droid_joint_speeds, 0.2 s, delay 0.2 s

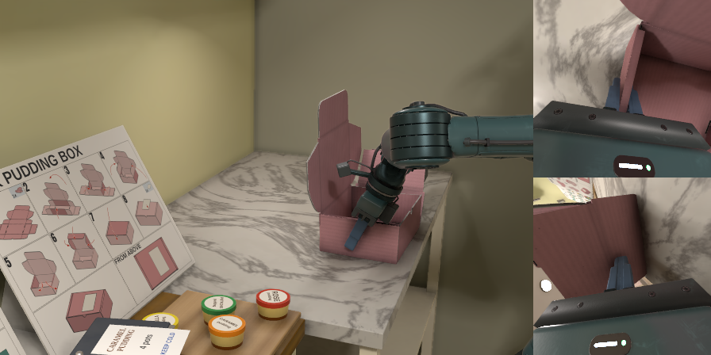R joints 22 52 -32 96 125 -61 9, 442 -164 62, 11 95 -31, -2 -31 -95, 0. L joints 92 32 -111 111 59 -67 86, 478 100 32, 40 -2 -91, -4 -100 0, 9. Torso joints 366. Base. Camera 189 1359 549, 34 -90 -29, -93 -36 1

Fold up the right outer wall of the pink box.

[0.21, -0.10, -0.08, -0.03, -0.07, -0.09, 0.15, 0.54, 0.00, 0.00, 0.00, 0.00, 0.00, 0.00, 0.00, 0.94, 0.000, 0.000, 0.000, 0.00]
